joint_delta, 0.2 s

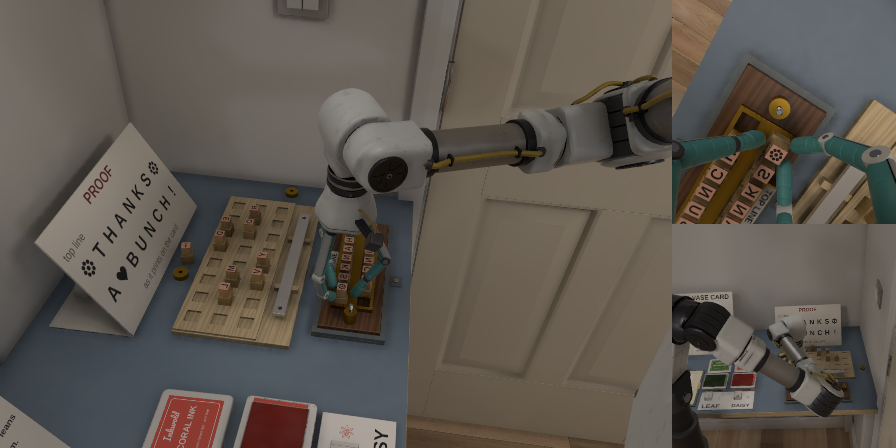R joints 15 52 -41 123 46 -93 25, 416 -281 50, 3 0 -100, 90 43 3, 23, tips 0 -27 200, 11 7 199, -11 7 199. Torso joints 488. Base. Camera 138 265 691, 36 -68 -64, -86 -50 5

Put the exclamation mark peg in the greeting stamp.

R535503502512530466474499t500500500i500500500m500500500 B500500500
